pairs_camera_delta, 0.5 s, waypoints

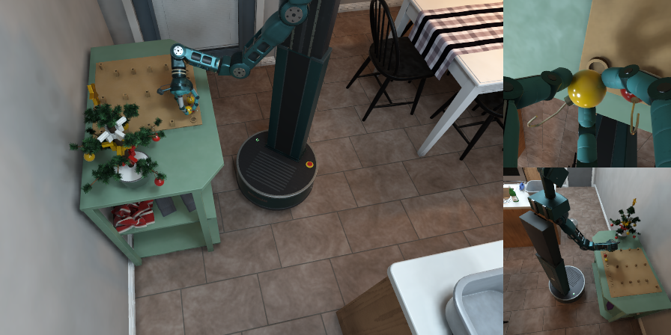R -288 -265 1505, 12 72 69, 12 -70 71, 33, tips 0 -25 152, 21 12 152, -22 13 152. Base. Camera 2048, 2 -53 -85

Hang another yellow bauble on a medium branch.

position x=-46 y=+0 z=-13 rotation rx=+15.8 ry=-30.4 rz=+17.2 grip=-15 thumb thumb_x=+0 thumb_y=+8 thumb_z=-3 index index_x=-11 index_y=-7 index_z=-5 middle middle_x=+11 middle_y=-7 middle_z=-5 | base forward=+0 left=+0 turn_left=+0.0
